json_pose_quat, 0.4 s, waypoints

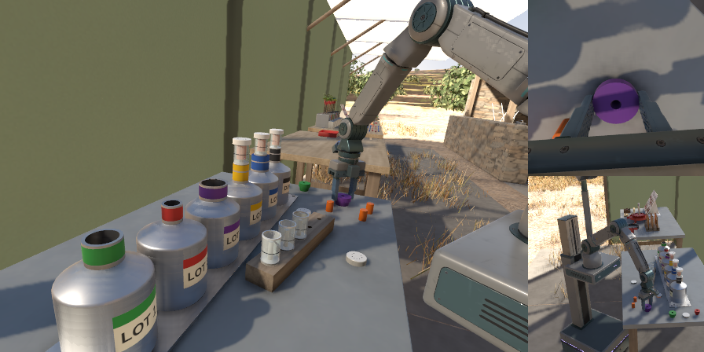R 602 -117 31, 0 0 -100, -25 -97 0, 54. Base. Camera 16 622 338, 79 -55 -27, -56 -83 6
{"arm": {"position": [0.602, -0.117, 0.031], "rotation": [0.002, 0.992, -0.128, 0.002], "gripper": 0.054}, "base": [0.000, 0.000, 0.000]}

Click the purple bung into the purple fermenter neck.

{"arm": {"position": [0.602, -0.117, 0.043], "gripper": 0.043}}
